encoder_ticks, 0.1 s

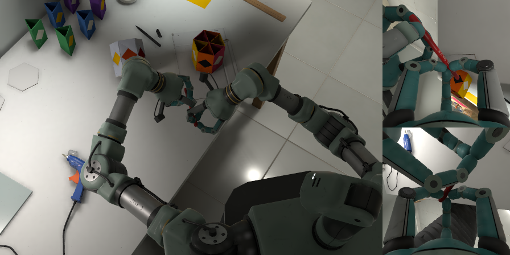R joints 53 3 -52 90 -144 99 -57, 481 153 104, -3 64 -77, 4 -77 -64, 10, tips 0 -15 132, 10 7 131, -10 7 131. L joints 58 38 -49 83 125 -98 -25, 557 150 112, 1 -64 -77, 0 77 -64, 4, tips 0 15 133, 7 -4 133, -7 -4 133. Torso joints 308. Camera -145 352 1375, 43 -13 -89, -20 -98 5
2650,2087,1460,3071,405,3172,1394,10,0,-15,132,10,7,131,-10,7,131,2704,2479,1494,2995,3467,930,1760,4,0,15,133,7,-4,133,-7,-4,133,308

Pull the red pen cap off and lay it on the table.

2650,2087,1460,3071,405,3172,1395,0,0,3,119,-9,-5,112,9,-5,113,2704,2479,1494,2995,3466,930,1760,0,0,10,130,2,-1,129,-1,0,129,308
